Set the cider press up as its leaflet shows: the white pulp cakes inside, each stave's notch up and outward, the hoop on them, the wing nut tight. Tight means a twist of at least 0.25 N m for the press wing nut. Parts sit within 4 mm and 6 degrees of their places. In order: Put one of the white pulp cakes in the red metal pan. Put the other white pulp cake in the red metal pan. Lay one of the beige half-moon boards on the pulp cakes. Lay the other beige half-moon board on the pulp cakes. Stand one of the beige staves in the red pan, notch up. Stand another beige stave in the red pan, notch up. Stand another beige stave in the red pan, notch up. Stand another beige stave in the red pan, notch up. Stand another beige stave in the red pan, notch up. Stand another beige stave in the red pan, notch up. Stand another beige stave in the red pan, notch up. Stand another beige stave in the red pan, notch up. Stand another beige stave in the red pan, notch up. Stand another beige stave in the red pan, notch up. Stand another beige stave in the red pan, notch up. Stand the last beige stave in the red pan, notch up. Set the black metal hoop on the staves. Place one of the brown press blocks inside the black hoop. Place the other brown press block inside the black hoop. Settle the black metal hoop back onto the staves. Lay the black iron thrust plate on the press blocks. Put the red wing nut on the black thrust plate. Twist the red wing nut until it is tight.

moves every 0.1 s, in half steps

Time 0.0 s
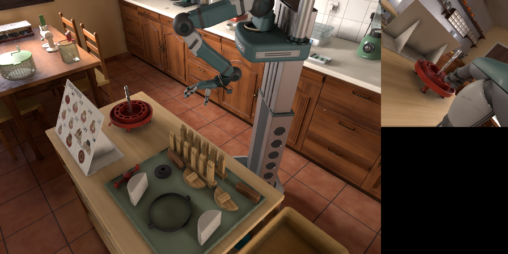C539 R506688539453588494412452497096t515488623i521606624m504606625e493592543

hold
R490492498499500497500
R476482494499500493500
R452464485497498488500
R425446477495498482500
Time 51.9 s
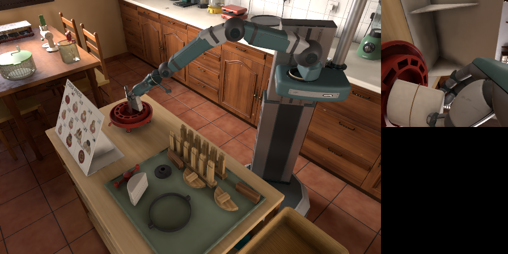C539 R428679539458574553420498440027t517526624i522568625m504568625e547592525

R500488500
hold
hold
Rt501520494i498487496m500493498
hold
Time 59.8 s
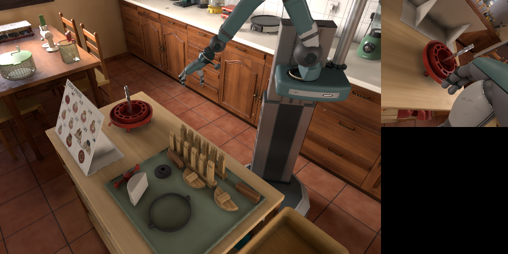C539 R502662533498599514400499495073t515503624i521591625m504590625e588542524

R533498416473516498500
R525500443482512498500
R512500470
R502500486
hold
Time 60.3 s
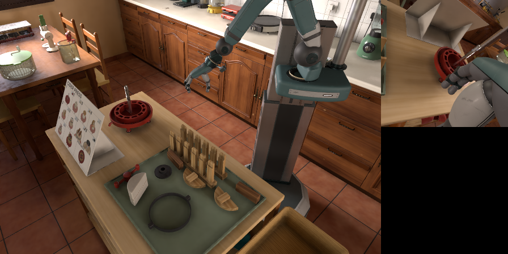C539 R508661520500600500400500504073t515503624i521591625m504590625e592540520

hold
R500500500
hold
R502500507499502497500
R505500525499506496500
R511500550499512491500
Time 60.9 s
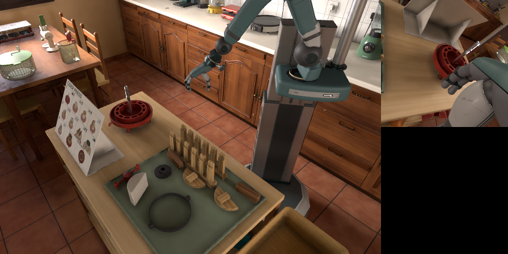C539 R509661523502600500400502507073t515503624i521591625m504590625e592540521

R519500579499520485500
R526500603498526480500
R535500614497528478500
R544500619495530475500
R552500620493530477500
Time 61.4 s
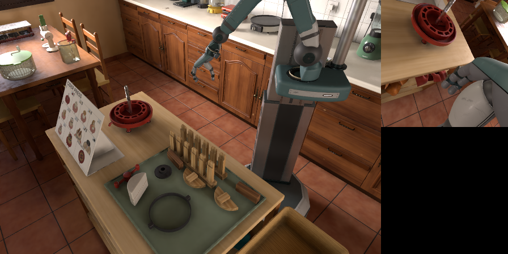C539 R518661551521597492408522531073t515503624i521591625m504590625e593540529

R556500614493530477500
R557500604492528479500
R552500588493522483500
R541500563494516487500
R527500540496510492500
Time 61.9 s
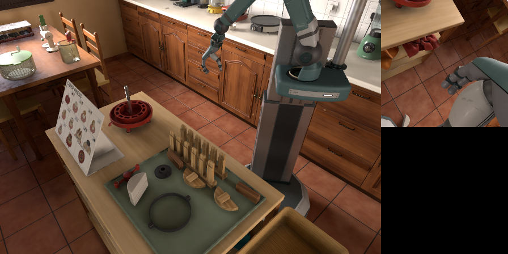C539 R531661572533592480421538548073t515503624i521591625m504590625e594542538

hold
R504500506
hold
R501500503
hold
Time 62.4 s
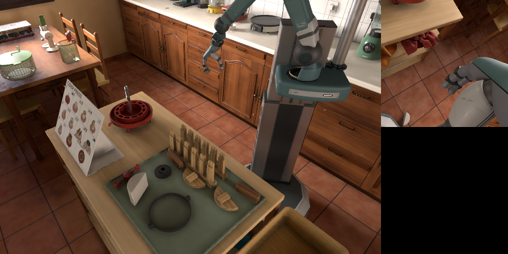C539 R532661573533592480421539548073t515503624i521591625m504590625e594542539

hold
R500502500
hold
hold
hold
R487498488501502504500
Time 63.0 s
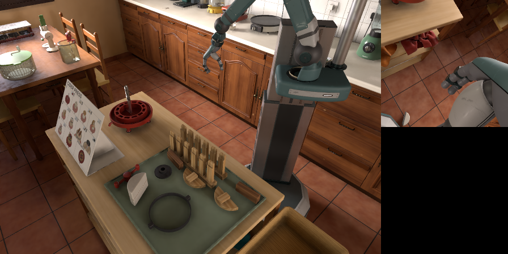C539 R531662573533592480421539548073t515503624i521591625m504590625e594542539

R472498468503502511500
R454498441503502518500
R440498418501504523500
R433498401499506529500
R432498390496504532500
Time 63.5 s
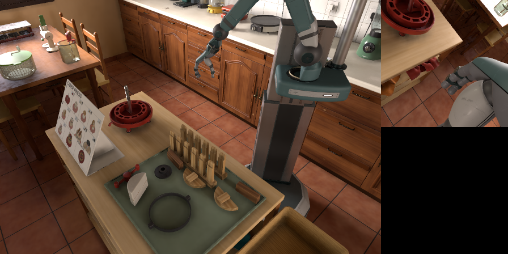C539 R516661553513597480417522551073t515503624i521591625m504590625e593541532

R437496381493502536500
R444498373489502534500
R452500367485500535500
R458500363481500534500
R465500359477498533500
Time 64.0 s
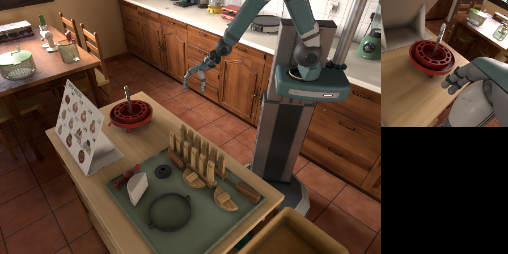C539 R502661520483593468414501550073t515503624i521591625m504590625e590541522

R475500354473496531500
R485502350472494529500
R492500348468492528500
R503502346464490526500
R512504344461488523500
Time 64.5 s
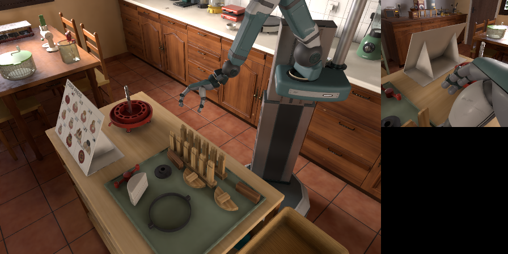C539 R498660479464573442411493545073t515503624i521591625m504590625e582546510

R520504345460486521500
R529504343458484518500
R540504343455482515500
R549504346455480511500
R558504353455480509500
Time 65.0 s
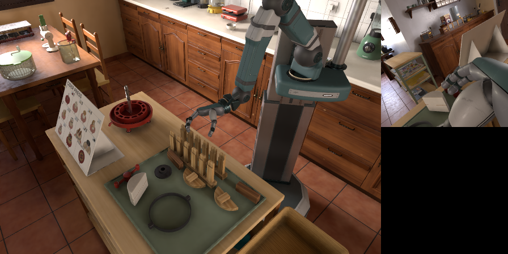C539 R508660438468540414406496534073t515503624i521591625m504590625e575557490

R560506366458480506500
R549504398468484502500
R535502431477488501500
R520500464
R509502486496498501500
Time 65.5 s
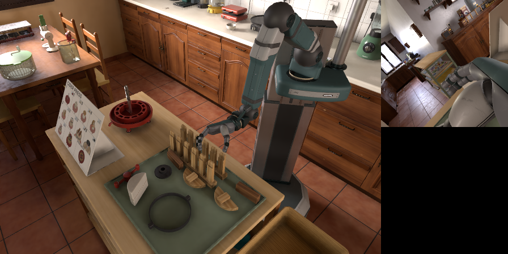C539 R517659418477520405403500523073t515503624i521591625m504590625e574567476

hold
hold
R500500500500500500500
hold
B504500504
B516500517
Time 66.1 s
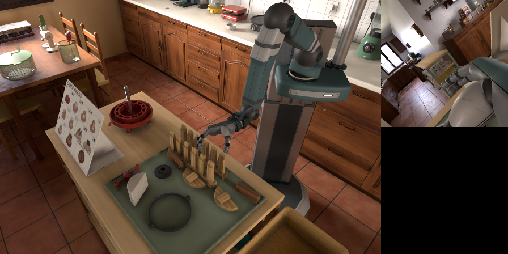C539 R518659416478519404403500522073t515503624i521591625m504590625e574567474

B532501534
R501504490 B544502547
B549502551
B547502548
B538501539
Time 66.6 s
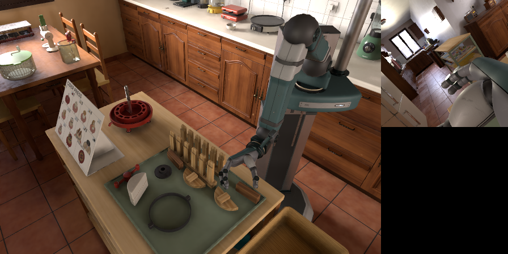C539 R538660373495519402400500505073t515503624i521591625m504590625e582567444

B522500523
B507500506
R500496509 B500500494
R499496506 B499500486
B500500478
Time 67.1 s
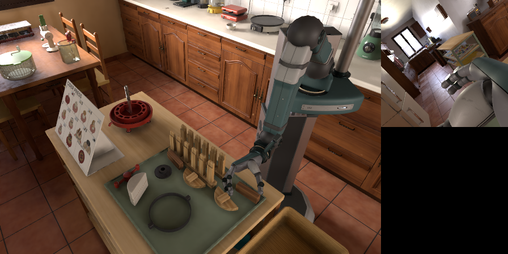C539 R537659371495519402400500505073t515503624i521591625m504590625e583567437

R499502497 B500500470
B500500463
B500500456
R500500500 B501500450
B501500444
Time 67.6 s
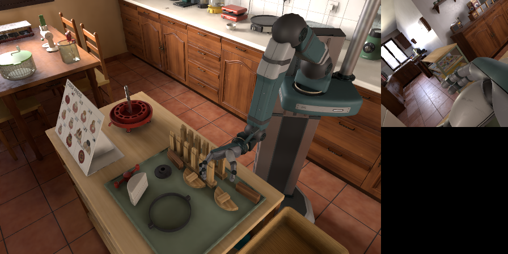C539 R517660387479519404402500521073t515503624i521591625m504590625e573567445

R497500501 B500500438
B500500433
B500500429
R500500500 B501500425
R500500502500500500500 B501500423
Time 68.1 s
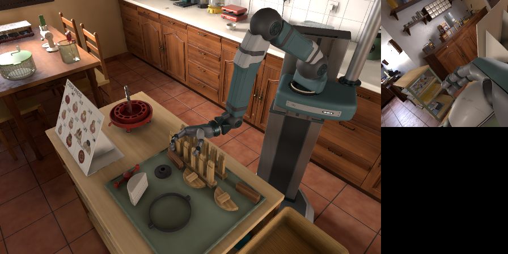C539 R489660421454519413412500547073t515503624i521591625m504590625e560567461

B501500420
B500500418
B500500417
B501500417
B501500418
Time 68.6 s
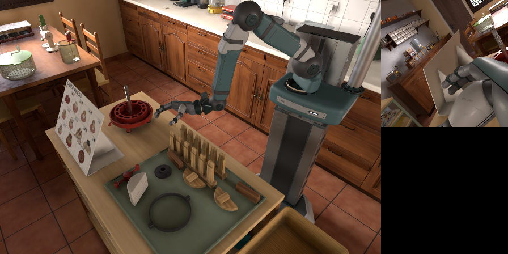C539 R470660468429519432430500572073t515503624i521591625m504590625e549567483

B500500419
B500500421
B501500424
B501500428
B501500433
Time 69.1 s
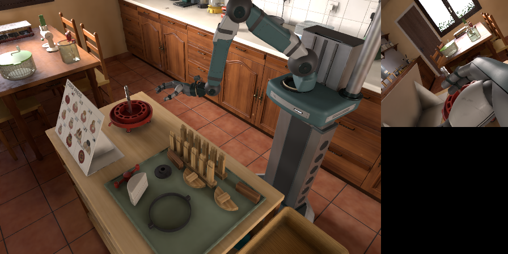C539 R466660514413519455454500589073t515503624i521591625m504590625e546567507

B500500437
R500500500 B500500443
B500500448
B501500455
B501500462
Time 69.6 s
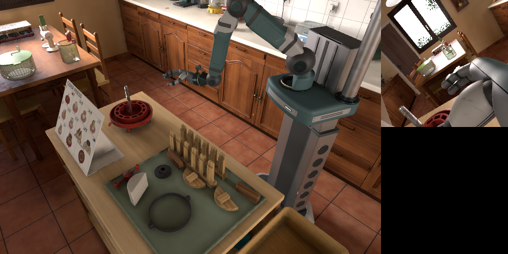C539 R471660546406519473472500596073t515503624i521591625m504590625e548567524

B500500469
R501498499 B500500477
R501498499 B500500485
R499500496 B500500492
B497500495
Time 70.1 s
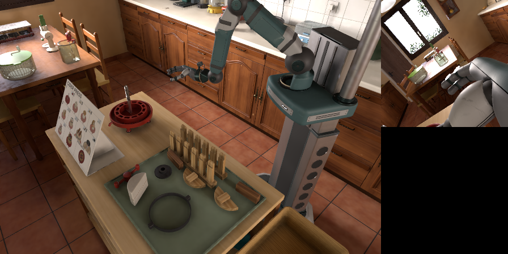C539 R474660556404519479479500598073t515503624i521591625m504590625e550567530

R500500500 B489500491
B478500483
B468501474
R506498503 B459501465
B451502459
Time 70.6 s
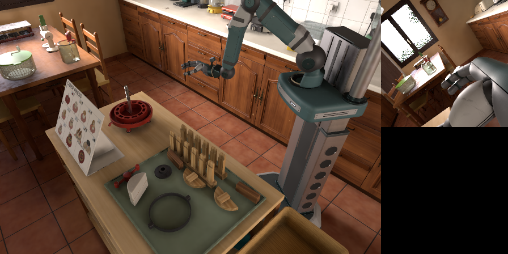C539 R495660573403519488488500599073t515503624i521591625m504590625e566567539

B444502453
R502498501 B439503449
R502498501 B435503446
B433503445
B434503445
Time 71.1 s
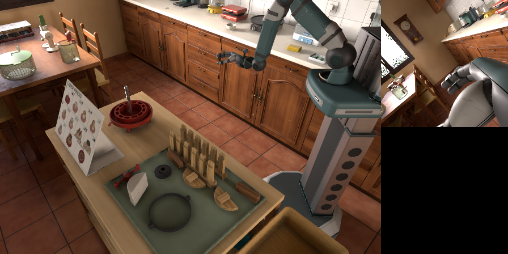C539 R547660604402519508508500600073t515503624i521591625m504590625e607567555

B437503446
B440503450
B446503455
B453502461
B461502469
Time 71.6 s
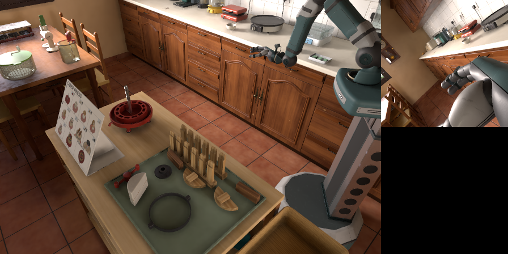C539 R595659620405519525526500597073t515503624i521591625m504590625e648567562

R496502499 B471501477
B481501486
R496502499 B492501494
hold
hold
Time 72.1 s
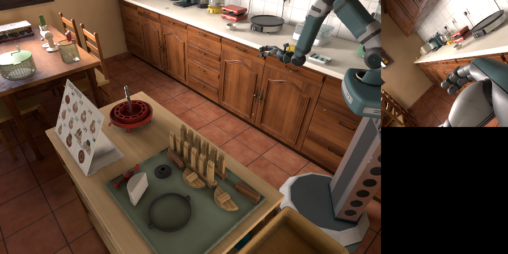C539 R605660622406519528529500596073t515503624i521591625m504590625e659567562

hold
hold
hold
R498500500
hold
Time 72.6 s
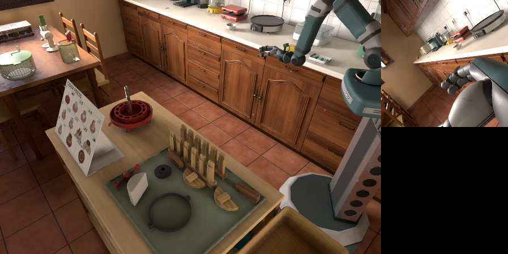C539 R605660623406519529529500596073t515503624i521591625m504590625e659567563

hold
R500502500 B500500500
R500506500e500506500
R500514500e500514500
R500520500e500522500
R500528500e500528498
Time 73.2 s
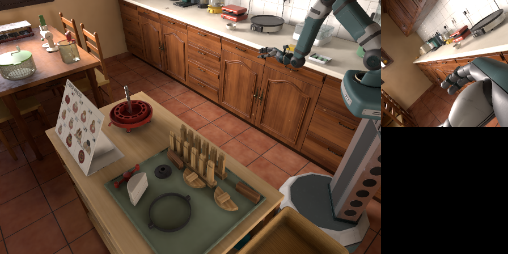C539 R605663623406519529529500596073t515503624i521591625m504590625e659570563

R500534500e500536498
R500540500e500540500
R500548500e497546503
R500552500e497550505
R500546500e497546503
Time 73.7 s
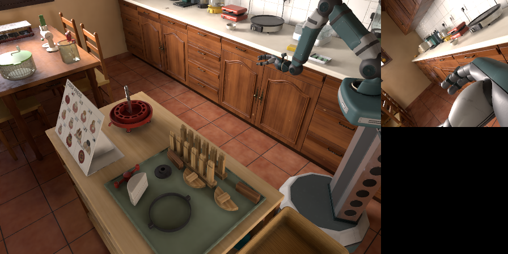C539 R605675623406519529529500596073t515503624i521591625m504590625e659582563

R500540500e500540502
R500536500e500536498
R500538500e500538498
R500540500e500540500
R500538500e500538500
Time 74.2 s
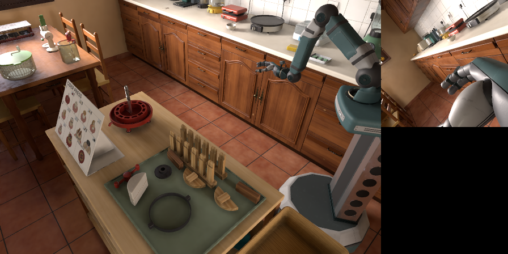C539 R605686623406519529529500596073t515503624i521591625m504590625e659593564

R500540500e500540500
R500538500e500540498
R500540500e500540500
R500540500e500540500
R500540500e500540500
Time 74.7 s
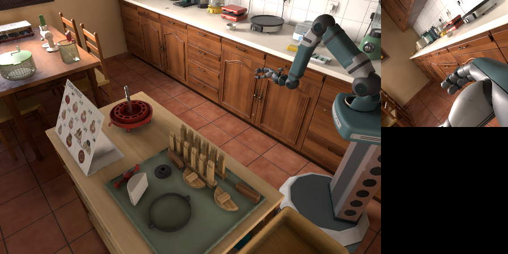C539 R605697623406519529529500596073t515503624i521591625m504590625e659604564

R500538500e500538498
R500540500e500542500
R500542500e500542500
R500542500e500542500
R500540500e500540500
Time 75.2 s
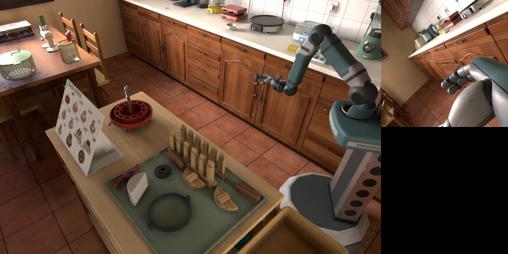C539 R605708623406519529529500596073t515503624i521591625m504590625e659615563

R500538500e500538500
R500538500e500538498
R500542500e500542500
R500540500e500540500
R500540500e500540500
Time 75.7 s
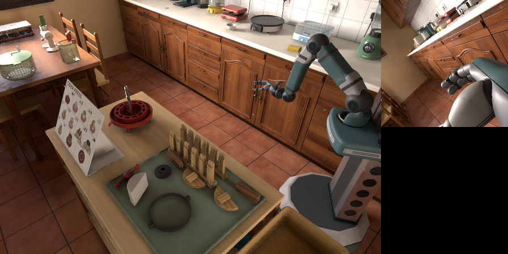C539 R605719623406519529529500596073t515503624i521591625m504590625e659626563

R500540500e500540500
R500538500e500540498
R500542500e500542500
R500542498e500542500
R500542500e500542500
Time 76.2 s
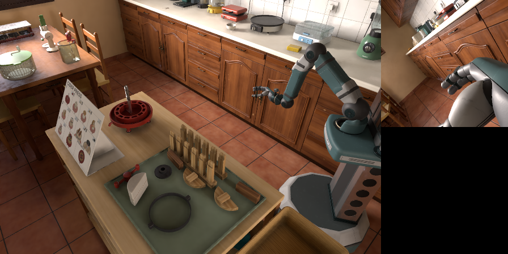C539 R605731623406519529529500596073t515503624i521591625m504590625e659638563

R500542500e500542500
R500542500e500542500
R500538500e500538498
R500530500e503532495
R500524500e503526495
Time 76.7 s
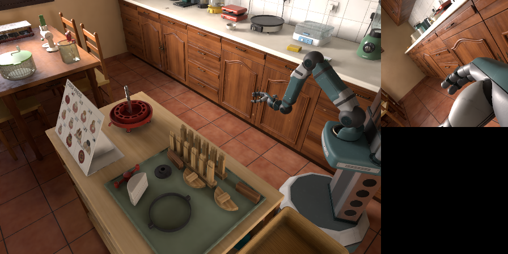C539 R605741623406519529529500596073t515503624i521591625m504590625e659648563

R500516500e501518496
R500510500
hold
hold
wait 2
R500502500
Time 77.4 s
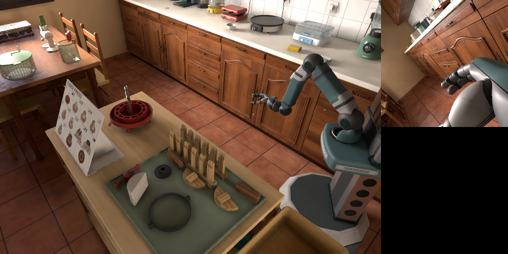C539 R605743623406519529529500596073t515503624i521591625m504590625e659651563

R500508500e500508500
R500516500e500516498
R500522500e500522498
R500528500e500528500
R500536500e500536500
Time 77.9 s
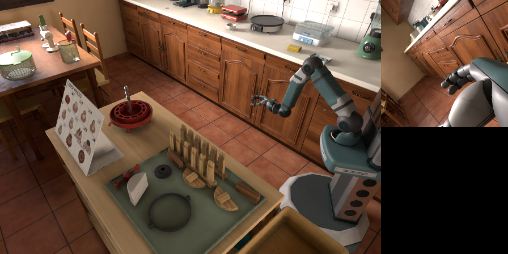C539 R605748623406519529529500596073t515503624i521591625m504590625e659656563

R500542500e500542500
R500548498e498548501
R500554500e495552505
R498548500e497548503
R500542500e500542502
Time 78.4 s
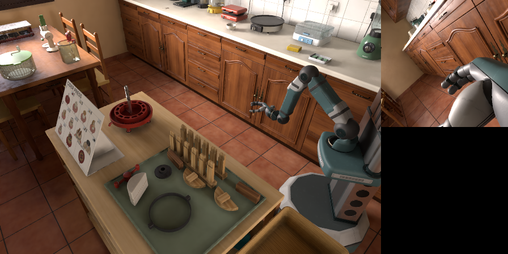C539 R605762623406519529529500596073t515503624i521591625m504590625e659669563

R500538500e500538500
R500538500e500538500
R500536500e500538498
R500540500e500540500
R500540500e500540500
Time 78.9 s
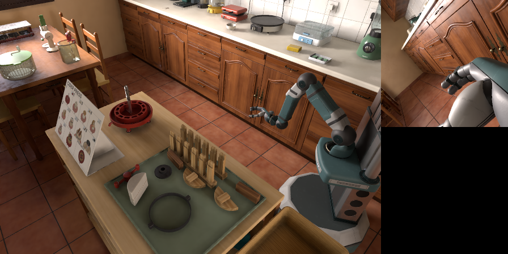C539 R605772623406519529529500596073t515503624i521591625m504590625e659679563

R500542500e500542500
R500544500e500544500
R500542500e500542500
R500538500e500538498
R500540500e500540500
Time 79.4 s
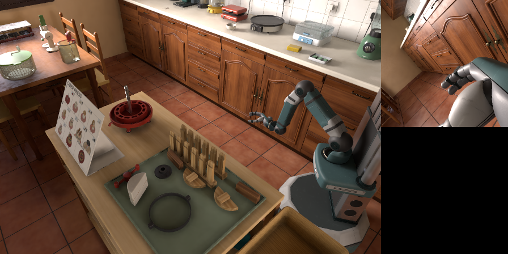C539 R605784623406519529529500596073t515503624i521591625m504590625e659691563

R500542500e500542500
R500544500e500544500
R500544500e500544500
R500542500e500542500
R500540500e500540500
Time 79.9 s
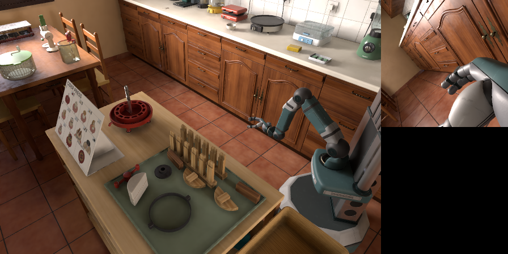C539 R605794623406519529529500596073t515503624i521591625m504590625e659703563

R500540500e500540500
R500540500e500540500
R500540500e500540500
R500540500e500540500
R500540500e500540500
